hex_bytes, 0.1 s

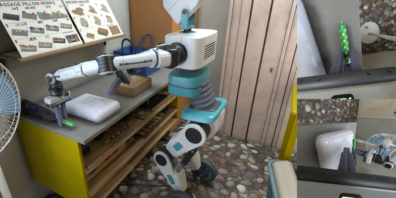R -235 502 1191, -53 57 -62, -37 -82 -43, 0. L -473 609 1047, 0 100 0, -50 0 -86, 21. Base. Camera 624, -1 42 91, 100 2 0

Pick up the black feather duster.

800800800800800800FFF800800800800800800EFF800800800
